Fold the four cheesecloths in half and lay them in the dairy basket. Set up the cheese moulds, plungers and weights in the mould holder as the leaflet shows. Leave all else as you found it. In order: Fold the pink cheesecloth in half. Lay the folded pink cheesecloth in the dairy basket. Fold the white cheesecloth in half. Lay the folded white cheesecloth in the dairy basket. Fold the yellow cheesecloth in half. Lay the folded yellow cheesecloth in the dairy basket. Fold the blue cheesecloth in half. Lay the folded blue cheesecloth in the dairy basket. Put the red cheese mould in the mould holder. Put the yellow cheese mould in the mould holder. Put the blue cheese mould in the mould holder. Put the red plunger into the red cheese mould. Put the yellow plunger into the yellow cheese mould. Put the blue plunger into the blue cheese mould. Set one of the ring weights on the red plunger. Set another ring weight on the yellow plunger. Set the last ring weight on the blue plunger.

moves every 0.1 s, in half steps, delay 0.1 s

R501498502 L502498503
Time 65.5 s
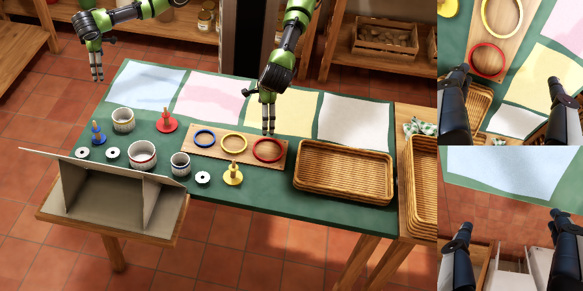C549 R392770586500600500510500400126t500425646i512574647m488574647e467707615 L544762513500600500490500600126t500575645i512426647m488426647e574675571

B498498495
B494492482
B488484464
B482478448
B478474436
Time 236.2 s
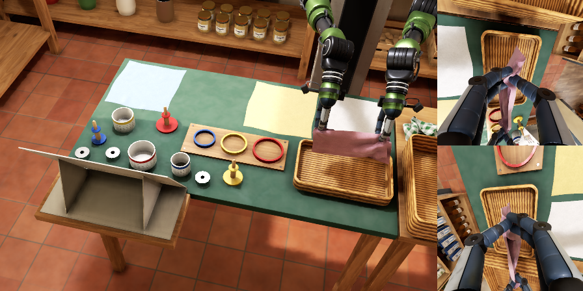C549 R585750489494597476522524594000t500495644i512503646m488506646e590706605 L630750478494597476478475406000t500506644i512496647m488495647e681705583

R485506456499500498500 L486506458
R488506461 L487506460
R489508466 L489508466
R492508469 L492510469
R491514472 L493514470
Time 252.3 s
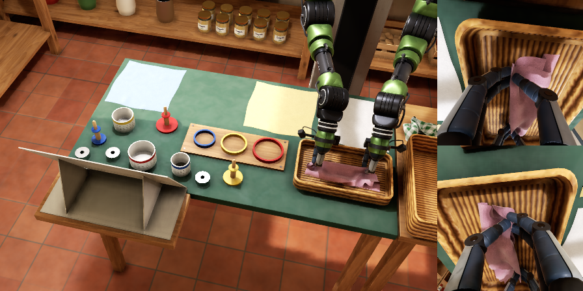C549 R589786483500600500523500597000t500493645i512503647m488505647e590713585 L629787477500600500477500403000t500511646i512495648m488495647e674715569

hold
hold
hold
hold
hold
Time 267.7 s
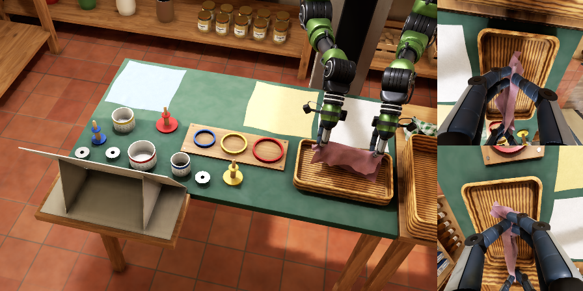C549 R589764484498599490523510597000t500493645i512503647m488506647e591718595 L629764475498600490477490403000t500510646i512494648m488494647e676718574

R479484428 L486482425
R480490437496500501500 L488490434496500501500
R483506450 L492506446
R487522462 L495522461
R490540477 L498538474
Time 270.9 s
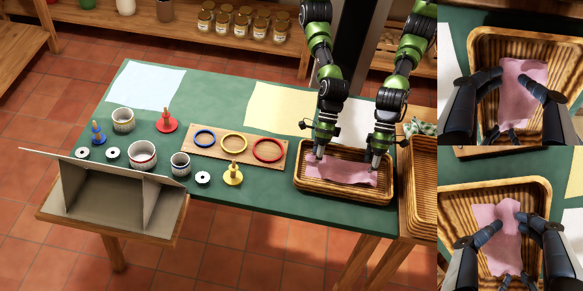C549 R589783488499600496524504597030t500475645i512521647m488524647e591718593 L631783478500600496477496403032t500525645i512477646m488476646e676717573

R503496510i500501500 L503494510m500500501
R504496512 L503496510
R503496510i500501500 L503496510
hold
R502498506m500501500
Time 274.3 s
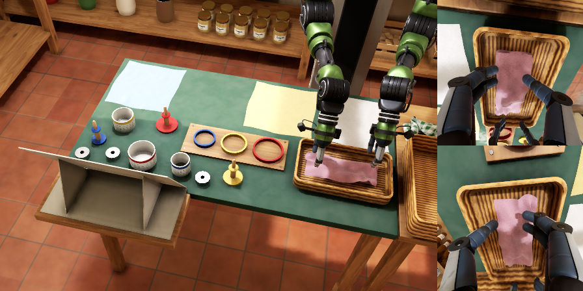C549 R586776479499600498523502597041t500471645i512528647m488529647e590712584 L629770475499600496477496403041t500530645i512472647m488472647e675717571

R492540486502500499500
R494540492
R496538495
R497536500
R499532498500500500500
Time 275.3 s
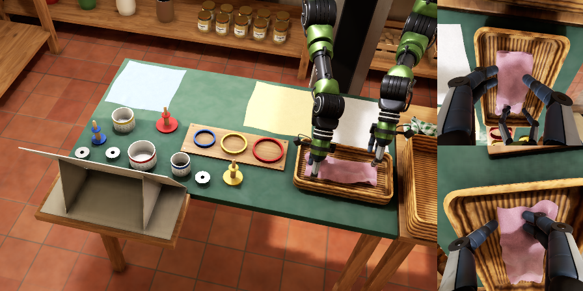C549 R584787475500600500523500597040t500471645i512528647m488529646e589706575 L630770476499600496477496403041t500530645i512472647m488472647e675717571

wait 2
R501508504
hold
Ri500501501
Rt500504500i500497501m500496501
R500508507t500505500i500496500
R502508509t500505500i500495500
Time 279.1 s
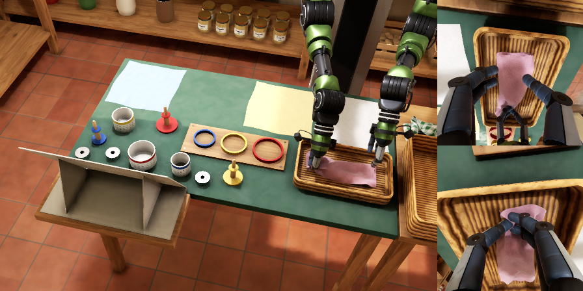C549 R585787480500600499523501597000t500496645i512505646m488506645e589711582 L629770475499600496477496403041t500530645i512472647m488472647e675717571

R503468500 L502492496502500506500
R503456498499500498500 L502490496502500509500
R505450496 L504488495502500509500
R505446496498502497500 L504488495502500509500
R504442495496502498500 L502488493502500509500
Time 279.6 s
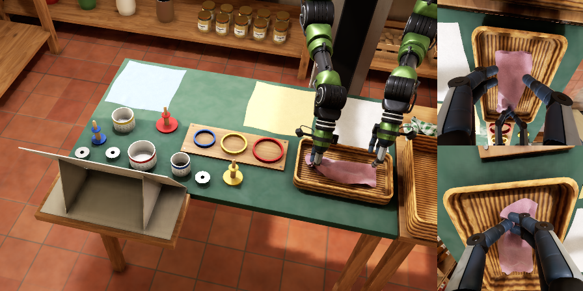C549 R586781479501600499523501597000t500496645i512505646m488506645e589712583 L630769474495600497477496403041t500530645i512472647m488472647e676716571

R505440494495500496500 L502488493503500510500
R505436494495500496500 L504488492503500510500
R505434494495500496500 L504486492504500512500
R504432495495500496500 L504486492504502512500
R504432495495500496500 L503486490504502512500
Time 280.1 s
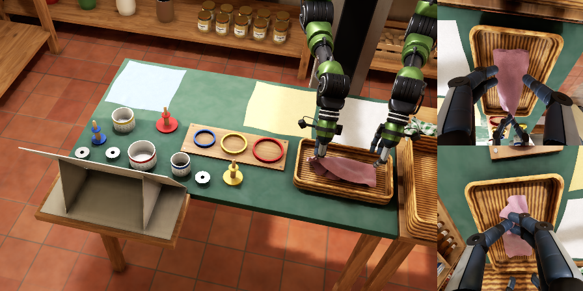C549 R587770478503600496523503597000t500496645i512505646m488506645e589712584 L630767473489599499478496403041t500530645i512472647m488472647e677716569

R504432495492500496500 L503486490503502510500
R504432492492500496500 L504488492501500512500
R502432493491500494500 L502488493501500512500
R502434493491498494500 L502488493503500510500
R504436495489498496500 L502488493503500510500
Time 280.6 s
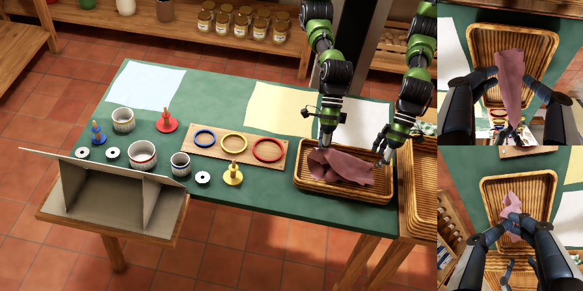C549 R587756476506599491524508597000t500496645i512505646m488506645e589713585 L630765471480598501477496403041t500530645i512472647m488472647e679715567

R504440495489498496500 L504488492503500510500
R504444495489500496500 L502488493503500510500
R504448495492500496500 L502488493502500509500
R504452495492500496500 L502490496502500509500
R502456496492500496500 L502492496
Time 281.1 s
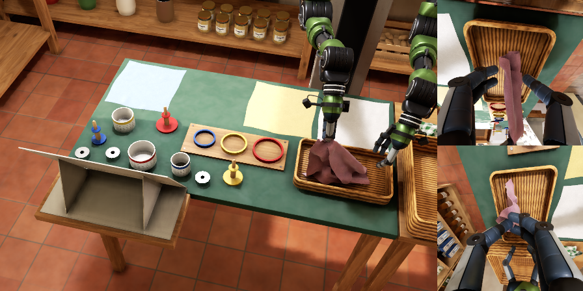C549 R588746475508598484523513596000t500496645i512505646m488506645e588713585 L630763469474597503477497403041t500530645i512472647m488472647e680715566

R500464497 L503492498502500506500
R500476500496500498500 L502494499
hold
R501494502
hold
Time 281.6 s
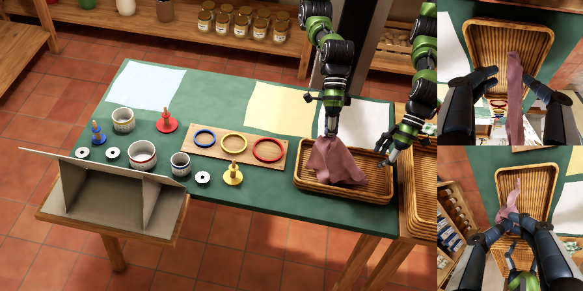C549 R588739473510598481523516596000t500496645i512505646m488505645e588712584 L631762468471596504477497403041t500530645i512472647m488472647e680714565

hold
hold
hold
hold
hold
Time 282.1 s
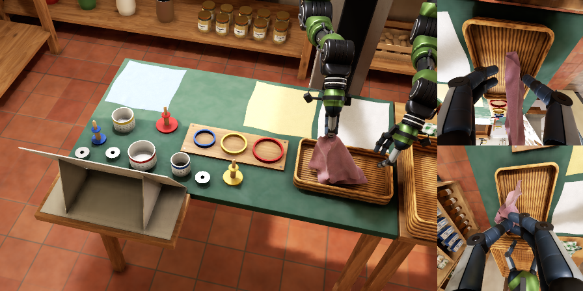C549 R588739473510598481523516596000t500496645i512505646m488505645e588712584 L631762468471596504477497403041t500530645i512472647m488472647e680714565

hold
hold
hold
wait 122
R501490504499500498500
R503480508498498497500
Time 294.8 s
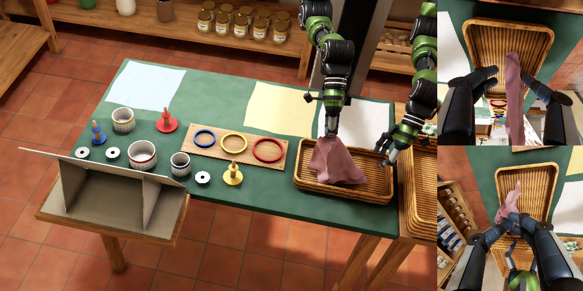C549 R588739473510598481523516596000t500496645i512505646m488505645e588712584 L631762468471596504477497403041t500530645i512472647m488472647e680714565

R504466509496498495500
R506458511496498495500
R507450512496498495500
R508444514497498492500
R509440516497498492500
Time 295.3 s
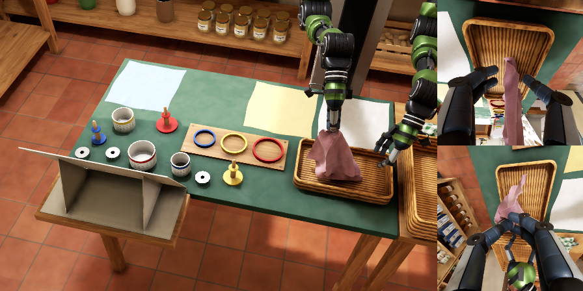C549 R589734475513597479523518596000t500496645i512505646m488505645e588713585 L631762468471596504477497403041t500530645i512472647m488472647e680714565

R509436516497498492500
R509434516497498492500
R509434516496498491500
R511436514496498491500
R509438516496498491500
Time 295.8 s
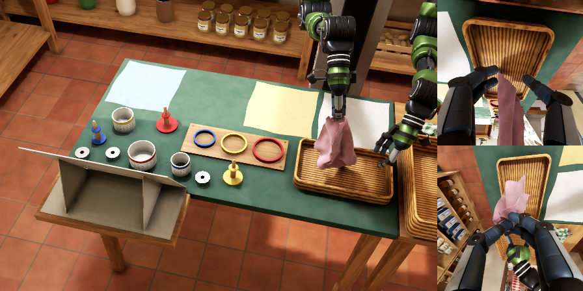C549 R591722477518596477522519596000t500496645i512505646m488505645e587712584 L631762468471596504477497403041t500530645i512472647m488472647e680714565

R511442514497498492500
R508446514497498492500
R508454511
R506462511499500496500
R503474508
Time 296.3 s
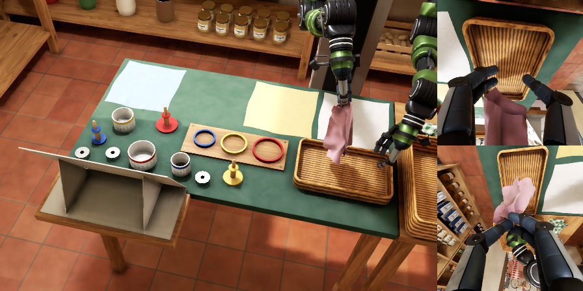C549 R593711479523594475522520595000t500496645i512505646m488505645e587711582 L631762468471596504477497403041t500530645i512472647m488472647e680714565

R502486506499500498500
hold
hold
hold
R501498502
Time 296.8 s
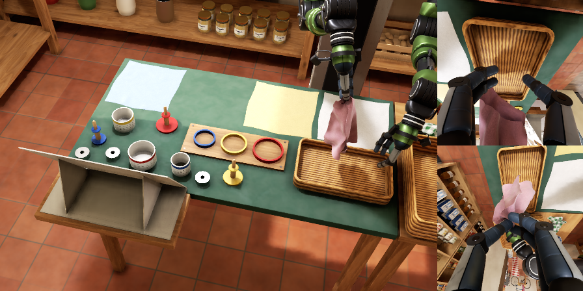C549 R593708480524593474522520595000t500496645i512505646m488505645e587710581 L631762468471596504477497403041t500530645i512472647m488472647e680714565

hold
hold
hold
hold
hold
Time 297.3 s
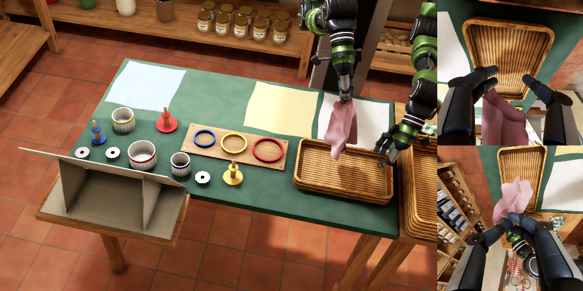C549 R593708480524593474522520595000t500496645i512505646m488505645e587710581 L631762468471596504477497403041t500530645i512472647m488472647e680714565

R500498503
hold
hold
hold
hold
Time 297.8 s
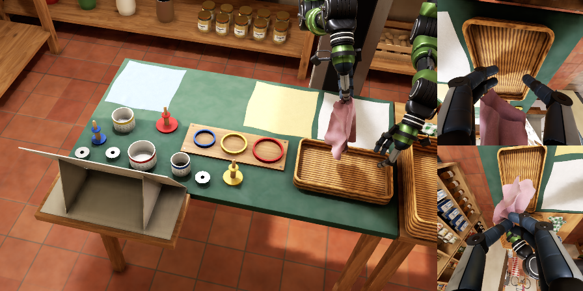C549 R593708480524593474522520595000t500496645i512505646m488505645e587710581 L631762468471596504477497403041t500530645i512472647m488472647e680714565

hold
hold
hold
hold
hold
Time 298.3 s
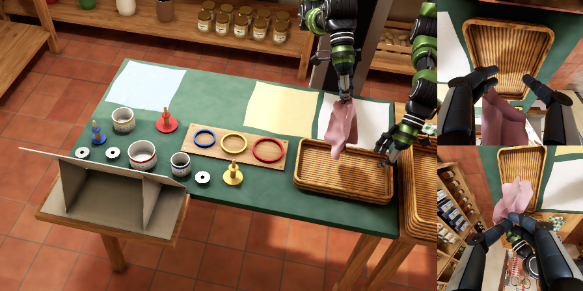C549 R593708480524593474522520595000t500496645i512505646m488505645e587710581 L631762468471596504477497403041t500530645i512472647m488472647e680714565

hold
hold
hold
hold
hold
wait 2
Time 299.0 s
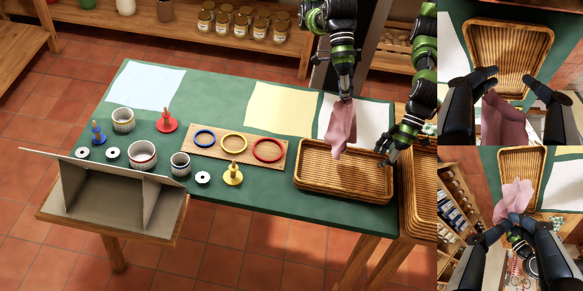C549 R593708480524593474522520595000t500496645i512505646m488505645e587710581 L631762468471596504477497403041t500530645i512472647m488472647e680714565

hold
hold
hold
hold
hold
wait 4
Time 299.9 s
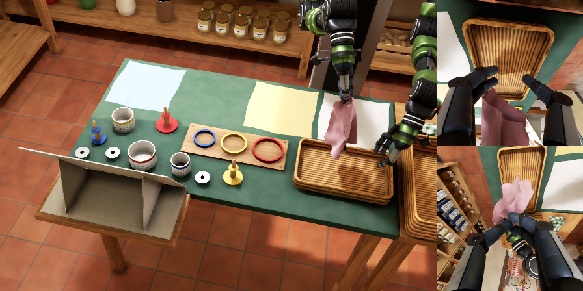C549 R593708480524593474522520595000t500496645i512505646m488505645e587710581 L631762468471596504477497403041t500530645i512472647m488472647e680714565

hold
hold
hold
hold
hold
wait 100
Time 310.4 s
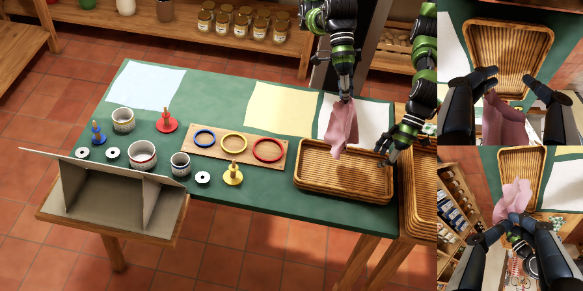C549 R593708480524593474522520595000t500496645i512505646m488505645e587710581 L631762468471596504477497403041t500530645i512472647m488472647e680714565

hold
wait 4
R490504507 L503498500499500498500
R480512513 L506498501499500496500
R472520519502500499500 L510498500498500494500
R468524521 L510498500497500492500
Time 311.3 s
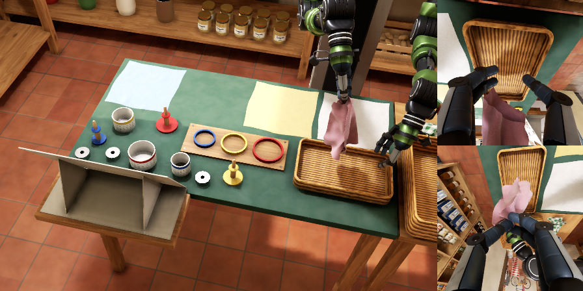C549 R592709481524593474523520595000t500496645i512505646m488505645e586711582 L631762468472596504477497403041t500530645i512472647m488472647e680714565

R468526521 L513498500498500491500
R468526521 L514498499497500490500
R473528520503500500500 L516496498497500490500
R477530520 L516496498496500488500
R482532516 L519498498496500488500
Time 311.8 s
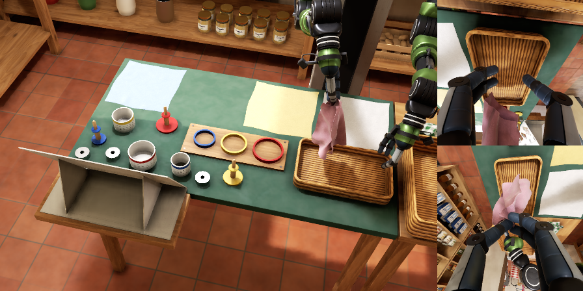C549 R586714484525594475523519596000t500496645i512505646m488505645e584713586 L634762467478597502477497403041t500530645i512472647m488472647e680714565

R486534515 L519498498496500488500
R493536510502500499500 L519498498497500490500
R500538507 L517498500497500490500
R512542503502500499500 L516498498497500490500
R523544500 L514498499497500490500
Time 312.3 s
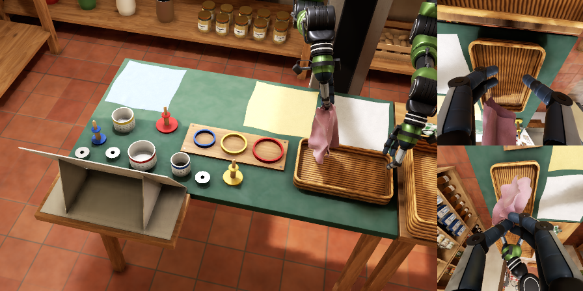C549 R584721486525594476523518596000t500496645i512505646m488505645e583716590 L638761466485599500477497403041t500530645i512472647m488472647e680714565

R533546498503500500500 L513498500498500491500
R541546494 L512498499498500491500
R548546494
R550544493502500499500 L507498500499500496500
R551540491
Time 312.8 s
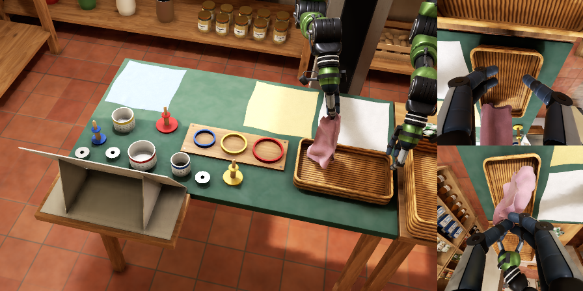C549 R590730485525594478523516596000t500496645i512505646m488505645e586717593 L640761466491600499477497403041t500530645i512472647m488472647e679714565

R550536493502500499500
R547530492
R542526493
R540520493502500499500
R538518494
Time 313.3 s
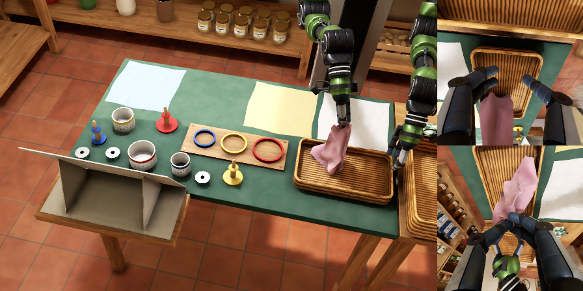C549 R599737483526594479523515596000t500496645i512505646m488505645e589718593 L640761466492600499477497403041t500530645i512472647m488472647e679714565

R535516493
R534514495502500499500
R531512494
R529510496503502500500
R529508496
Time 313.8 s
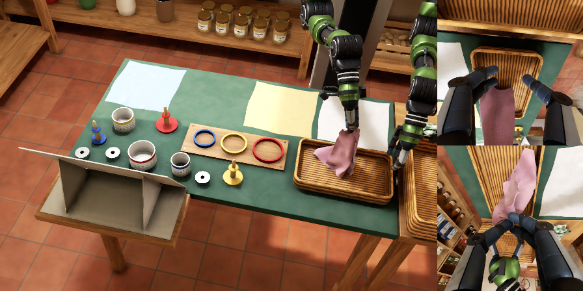C549 R606741482526594480523514596000t500496645i512505646m488505645e591717592 L640761466491600499477497403041t500530645i512472647m488472647e679714565

R528506497503500500500
R525504496
R522502496
hold
hold
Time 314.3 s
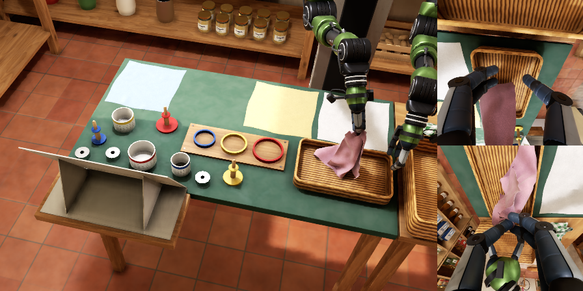C549 R612742480526595482523512597000t500496645i512505646m488505645e593716591 L640761466491600499477497403041t500530645i512472647m488472647e679714565

hold
hold
hold
hold
hold
hold
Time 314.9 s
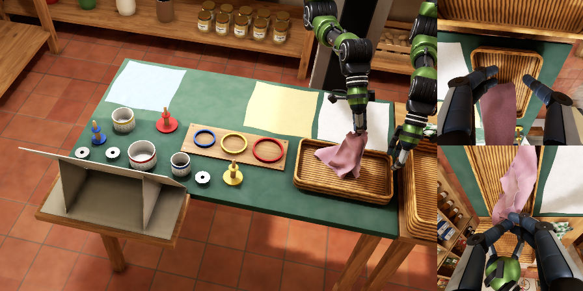C549 R612742480526595482523512597000t500496645i512505646m488505645e593716590 L640761466491600499477497403041t500530645i512472647m488472647e679714565

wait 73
R508500501
R516500498
R524504495502502499500
R525506494
R524510492
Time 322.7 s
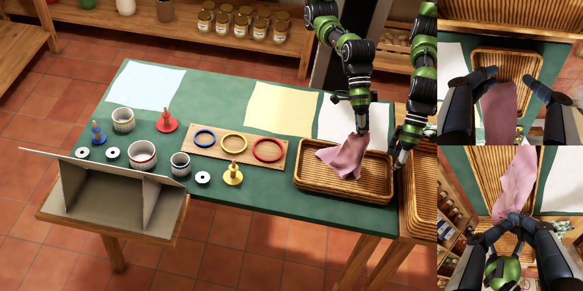C549 R614743479526595482523512597000t500496645i512505646m488505645e594716590 L640761466491600499477497403041t500530645i512472647m488472647e679714565

R520512493
R514512495
R508516497
R500520500
R494526499
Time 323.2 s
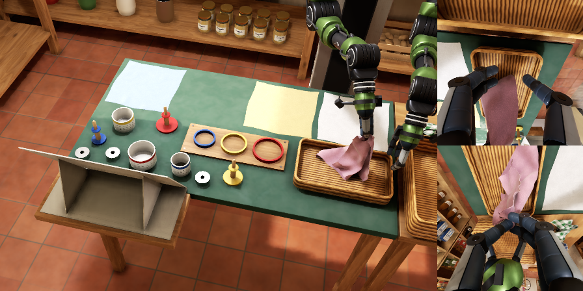C549 R617745478526595482524511596000t500496645i512505646m488505645e595715588 L640761466491600499477497403041t500530645i512472647m488472647e679714565

R488532501
R486534501
R481534502
R478534504
R474532505
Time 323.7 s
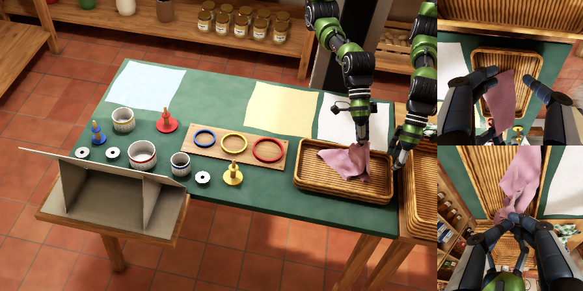C549 R615752477526595482523511597000t500496645i512505646m488505645e595715589 L640761466491600499477497403041t500530645i512472647m488472647e679714565

R471534504
R468534504
R466534505
R462532506502500499500
R460532507503500500500
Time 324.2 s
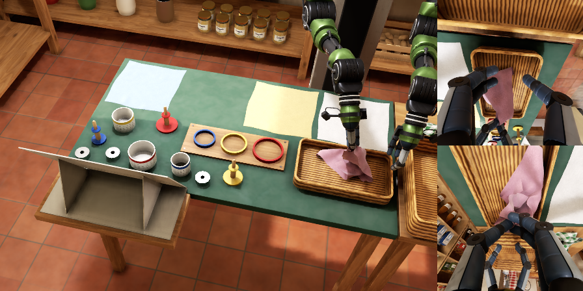C549 R609759478527595482524511597000t500496645i512505646m488505645e593716591 L640761466491600499477497403041t500530645i512472647m488472647e679714565

R458530507
R456530508503500500500
R456528508
R454526509
R456524508502500499500
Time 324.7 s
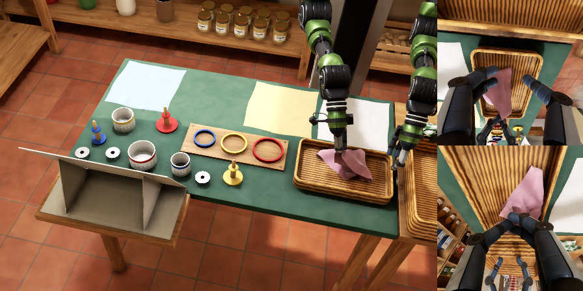C549 R601765479527595484523509597000t500496645i512505646m488505645e590717592 L640761466491600499477497403041t500530645i512472647m488472647e679714565

R456524508
R459522509503500500500
R463520508503500500500
R472514506
hold
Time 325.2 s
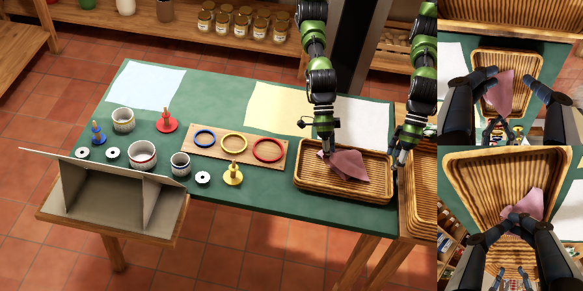C549 R593770480527595486523508597000t500496645i512505646m488505645e587717592 L640761466491600499477497403041t500530645i512472647m488472647e679714565

hold
hold
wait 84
R495498504501500502500 L495502504
R488498504501502504500 L491504504499500498500
R482500506502502506500 L486508505500500497500
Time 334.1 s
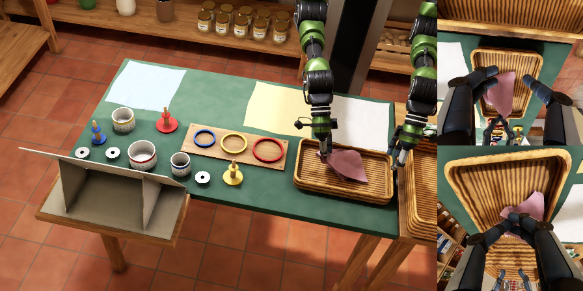C549 R591770480527595486523508597000t500496645i512505646m488505645e586717592 L640762466491600499477497403041t500530645i512472647m488472647e679714565

R478500507503502508500 L482508506
R473500508504502509500 L479510506500500497500
R470500507504504512500 L478510507500500497500
R469500508504504512500 L475512506500500497500
R468500507504504515500 L475512506500500497500
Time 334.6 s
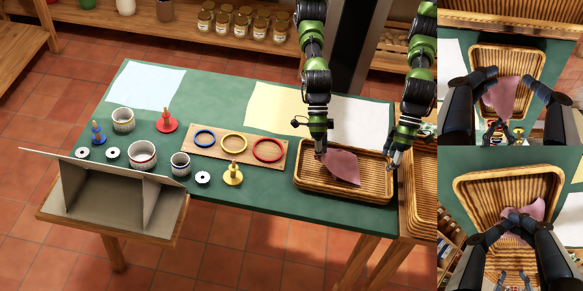C549 R587771481522597488524507597000t500496645i512505646m488505645e586717592 L637763466493600499477497403041t500530645i512472647m488472647e678714564

R466500508505504514500 L475512506499500496500
R466500508505504514500 L473512508501500494500
R466500508505504514500i500474485 L473512508
R469500508504504512500 L475512506
R470500507504502512500 L478512507500500497500
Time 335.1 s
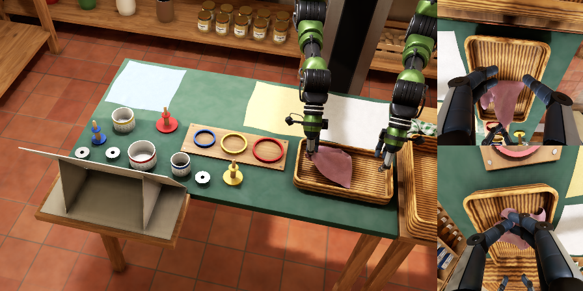C549 R581771482514599490526506596000t500496645i512505646m488505645e585717591 L632766467496600500477499403041t500530645i512472647m488472647e675712563

R473500508504502512500 L479512506
R475500506503502510500 L482510506500500497500
R479500506502502509500 L484508505
R485498504
R492498503
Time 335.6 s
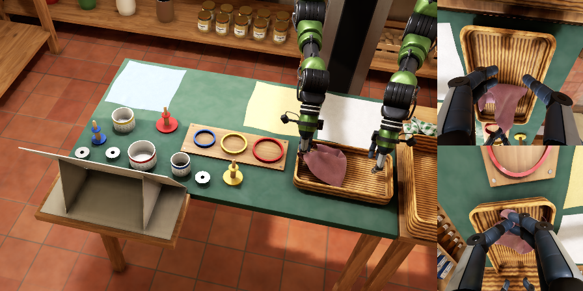C549 R574772483505600493528506596000t500497645i512505646m488505645e585716591 L628769468498600500477500403041t500530645i512472647m488472647e672711563

hold
hold
hold
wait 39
R507484502 L507496502
R512470503499498498500 L513492500
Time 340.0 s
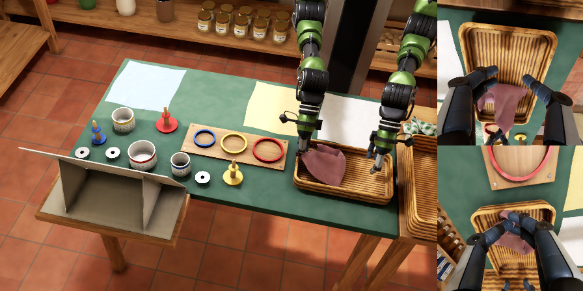C549 R573772484504600493528506596000t500497645i512505646m488505645e585716591 L627769468498600500477500403041t500530645i512472647m488472647e672711563

R520454503498498497500 L522490499
R522446503496498495500 L526486498
R527440502497496492500 L530484497
R530436503497496492500 L532484496
R533434500497496492500 L535484496498500501500
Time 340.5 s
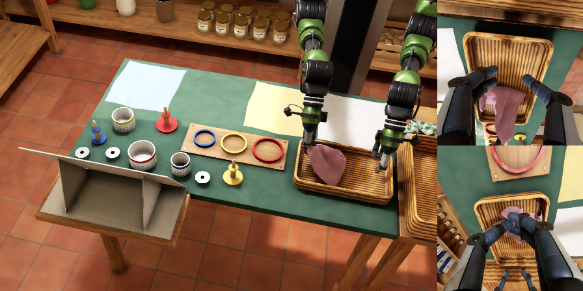C549 R577763484507599491527507596000t500497645i512505646m488505645e585717592 L631767468498600500477500403041t500530645i512472647m488472647e674712563

R536434501494496492500 L535484496
R540436500494496492500 L535484496
R543438500496496491500 L535484496
R546444501497496492500 L530486497
R546450498496496491500 L528486497
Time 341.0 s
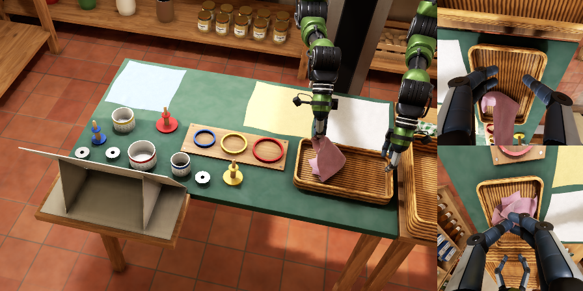C549 R584752483512599488524509597000t500497645i512505646m488505645e586717592 L637765467497600499477499403041t500530645i512472647m488472647e677713564

R549458498497498492500 L523488498498500501500
R550466497497498492500 L519490498
R552472496497500492500
R555476496497498492500
R555480496497498492500 L504498502
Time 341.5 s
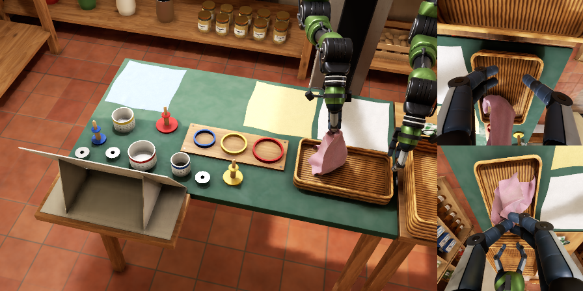C549 R594743482518597486523510597000t500497645i512505646m488505645e589716591 L641763466497600499477498403041t500530645i512472647m488472647e679714564

R556482495497498492500
R556484495497500492500
R555486493495500494500
R554488495496500495500
R552490496496500495500
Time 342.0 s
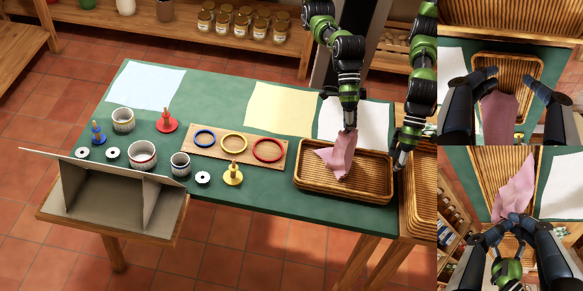C549 R605740481522596484523511597000t500497645i512505646m488505645e592715589 L642763466497600499477498403041t500530645i512472647m488472647e679714564

R549492495498500494500
R546494495
R542496496499500496500
R538496497498498497500
hold
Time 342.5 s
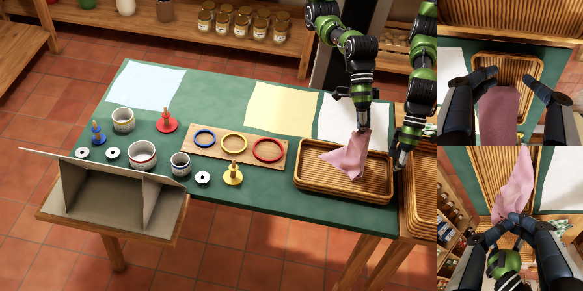C549 R615739479525595483524511596000t500497645i512505646m488505645e595715588 L642763466497600499477498403041t500530645i512472647m488472647e679714564

R513498500
R506498501
hold
hold
hold
